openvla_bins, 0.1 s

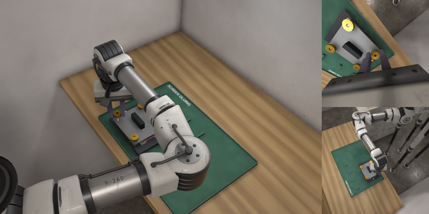R -136 17 1008, 0 68 73, -99 8 -8, 25. Base. Camera 819, 1 -68 -73

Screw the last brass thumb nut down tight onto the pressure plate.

128 129 129 128 128 128 43 128 128 128
